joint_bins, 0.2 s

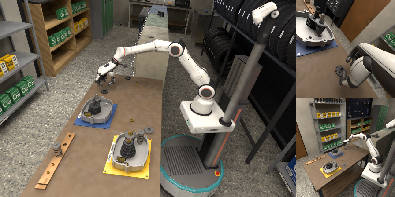R joints 29 42 70 26 53 -83, 772 -253 63, 4 2 -100, 96 29 5, 21, tips 24 36 155, 24 96 157, 9 62 105, -14 57 94, -30 55 85. Torso joints 461. Base. Camera 703 1017 839, -18 -80 -57, -98 15 10

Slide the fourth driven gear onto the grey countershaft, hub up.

133 132 124 128 131 123 40 128 128 128 128 128 128 128 128 128 128 128 128 128 128 128 128 128 128 128
